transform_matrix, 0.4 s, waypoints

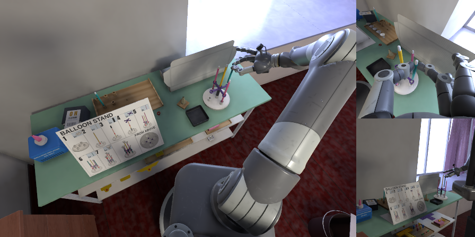R 730 -53 274, 29 80 -53, 95 -31 6, 3, tips 0 -14 175, 30 97 176, 0 12 177, -30 94 176. Camera 5 164 938, 48 6 -87, 12 -99 0
matrix: 0.118 0.950 0.289 0.730 0.517 -0.308 0.799 -0.053 0.848 0.055 -0.527 0.274; gripper: 0.003; thumb: 0.000 -0.014 0.175; index: 0.030 0.097 0.176; middle: 0.000 0.012 0.177; ring: -0.030 0.094 0.176

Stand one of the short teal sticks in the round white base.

matrix: 0.114 0.954 0.276 0.727 0.522 -0.294 0.800 -0.053 0.845 0.053 -0.532 0.269; gripper: 0.000; thumb: 0.000 0.011 0.161; middle: 0.000 -0.027 0.154
